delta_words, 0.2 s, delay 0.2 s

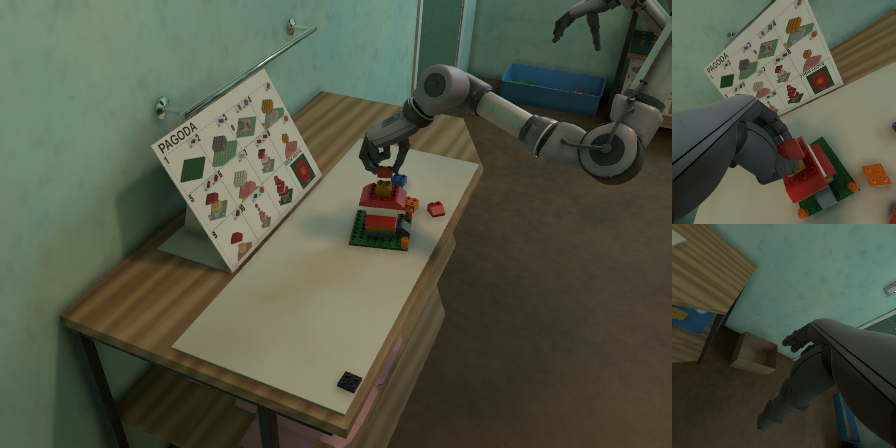R 669 590 1665, 6 100 8, -77 -1 63, 96, tips 15 -12 123, 26 105 124, 5 106 125, -16 106 122, -40 102 103. L 101 658 1105, 0 100 0, 98 0 -19, 25, tips 15 -24 124, 22 -65 125, 5 -64 125, -12 -43 56, -28 -40 51. Base. Camera 1583, 0 59 81, 100 0 0

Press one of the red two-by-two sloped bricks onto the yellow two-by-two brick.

R right 0t500500500i500500500r500500500 L right 1 down 9 tipnear 3 cw 2 tipleft 2 close 14t504468488i499517494m500516493r500500500l500501500 B500500500
